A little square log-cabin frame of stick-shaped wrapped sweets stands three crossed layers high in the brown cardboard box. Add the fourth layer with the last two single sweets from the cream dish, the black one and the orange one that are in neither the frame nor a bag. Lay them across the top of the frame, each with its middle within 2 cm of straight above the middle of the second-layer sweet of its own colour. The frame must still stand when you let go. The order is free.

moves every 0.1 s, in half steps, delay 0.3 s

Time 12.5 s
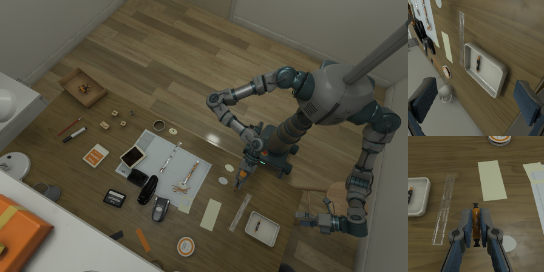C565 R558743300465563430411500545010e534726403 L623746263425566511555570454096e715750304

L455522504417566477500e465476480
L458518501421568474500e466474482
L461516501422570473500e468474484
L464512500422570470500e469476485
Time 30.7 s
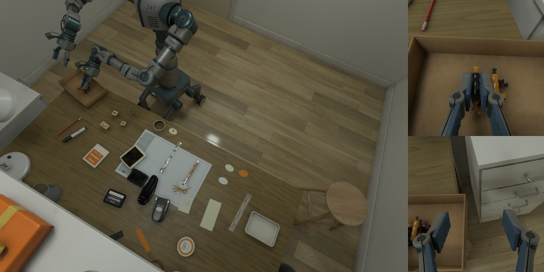C565 R313743469453563439421500561069e323720580 L344761442451561438421500562010e442731439

L504496501
L503490499
L503482499
L503470499
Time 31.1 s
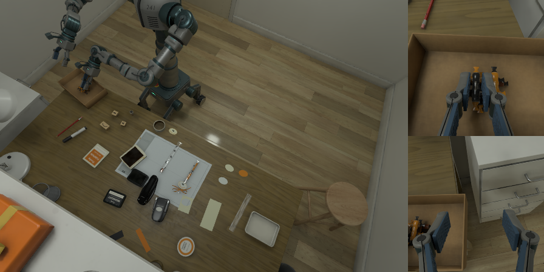C565 R313743469453563439421500561069e323720580 L344762442452562438421500562015e442731440

L503456502
L504442508
L506432513500500500540
L507432522500500500540
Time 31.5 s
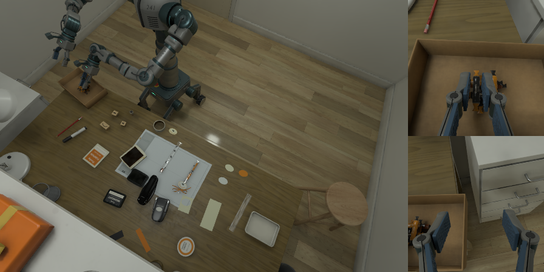C565 R313743469453563439421500561069e323720580 L345757442452561438421500562015e442730439

L507434529500500500540
L509448527500498500540
L506458520500498500540
L505476511500500500536
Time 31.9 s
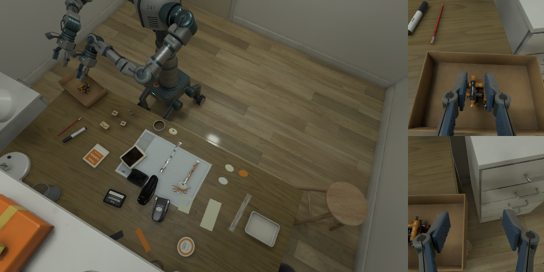C565 R313743469453563439421500561069e323720580 L346742447451562438422500562040e438724438

hold
hold
hold
hold
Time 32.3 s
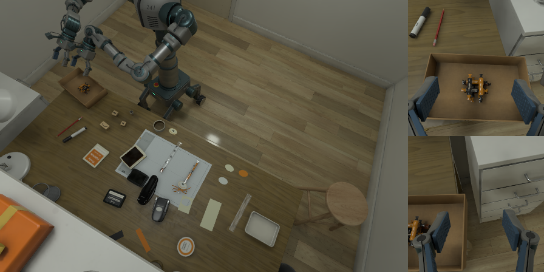C565 R313743469453563439421500561069e323720580 L346737449451562438421500562095e436722439

hold
hold
hold
hold
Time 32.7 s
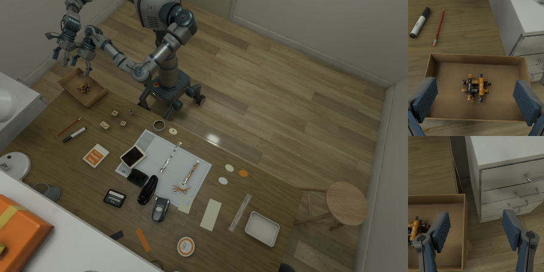C565 R313743469453563439421500561069e323720580 L346737449452562438421500562095e436722439

hold
hold
hold
hold
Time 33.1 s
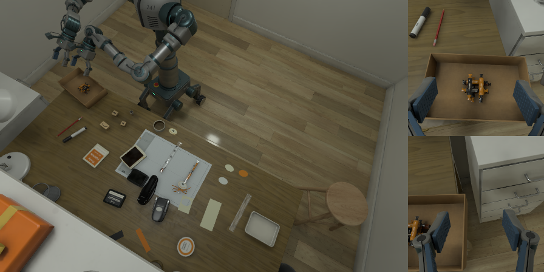C565 R313743469453563439421500561069e323720580 L346737449452562438421500562095e436722439

done
